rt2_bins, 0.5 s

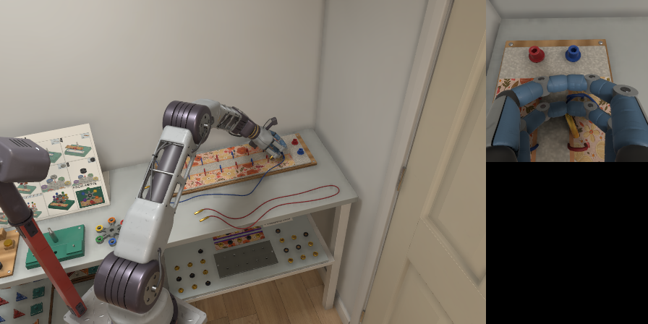R 1097 0 49, 50 -50 -71, -70 -72 2, 0, tips 18 -4 130, 18 5 131, -18 6 131, -18 -7 131. Camera -12 -548 1082, 62 41 -66, 51 -86 -5

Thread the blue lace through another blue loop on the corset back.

0 173 174 131 128 128 128 254 128 128 128 128 128 128 128 128 128 128 128 128
